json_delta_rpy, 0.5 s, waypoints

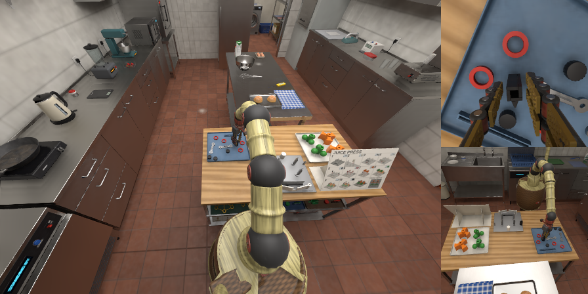R 710 -296 877, 0 0 -100, -16 99 0, 35. Base. Camera 50 156 1792, 57 -26 -78, -42 -91 0

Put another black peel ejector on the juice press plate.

{"arm": {"position": {"x": 0.2, "y": 0.0, "z": 0.0}, "rotation": {"roll": 0.0, "pitch": 0.0, "yaw": 0.5}, "grip": 0.00}, "base": {"forward": 0.3, "left": 0.4, "turn_left": 0.0}}
